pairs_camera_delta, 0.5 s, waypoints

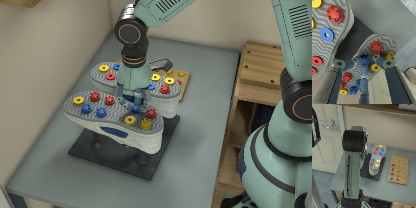R -55 1 980, -1 72 70, -23 68 -70, 16, tips 0 -15 147, 15 8 147, -14 8 147. Base. Camera 895, 1 -72 -70

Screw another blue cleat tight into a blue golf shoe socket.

position x=+1 y=+2 z=+0 rotation rx=-0.7 ry=+47.5 rz=+46.6 grip=-15 thumb thumb_x=+0 thumb_y=+8 thumb_z=-3 index index_x=-10 index_y=-5 index_z=-5 middle middle_x=+8 middle_y=-6 middle_z=-4 | base forward=+0 left=+0 turn_left=+0.0
